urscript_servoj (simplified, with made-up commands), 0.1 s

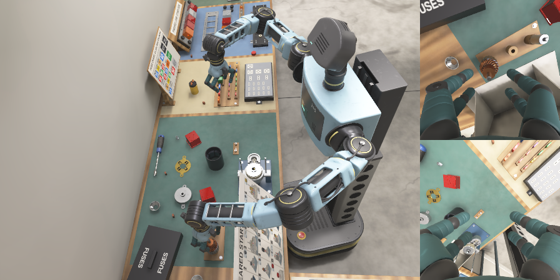R joints 99 79 -83 118 -81 103 11, 393 -329 1082, 0 0 -100, -86 -50 0, 59, tips 19 -38 120, 19 38 121, -19 38 120, -19 -38 120. L joints 102 35 -123 65 -68 71 -110, 586 278 940, 0 -1 -100, -69 -72 1, 53, tips 19 35 131, 19 -35 131, -19 -35 131, -19 35 131. Torso joints 725. Base. Camera 473 735 2124, 2 -60 -80, -97 18 -16
right: servoj([1.7341, 1.3774, -1.4509, 2.0677, -1.4068, 1.8010, 0.1851])
right: rq_move(121)
right: set_thumb([0.019, -0.038, 0.120])
right: set_index([0.019, 0.038, 0.121])
right: set_middle([-0.019, 0.038, 0.120])
right: set_ring([-0.019, -0.038, 0.120])
left: servoj([1.7843, 0.6037, -2.1528, 1.1292, -1.1929, 1.2426, -1.9265])
left: rq_move(133)
left: set_thumb([0.019, 0.035, 0.131])
left: set_index([0.019, -0.035, 0.131])
left: set_middle([-0.019, -0.035, 0.131])
left: set_ring([-0.019, 0.035, 0.131])
set_torso([0.725])
set_base([0.000, 0.000, 0.0000])

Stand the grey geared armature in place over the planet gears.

right: set_thumb([0.019, -0.038, 0.121])
right: set_ring([-0.019, -0.037, 0.121])
left: servoj([1.7217, 0.5898, -2.1565, 1.0983, -1.2047, 1.1908, -1.9367])
left: rq_move(132)
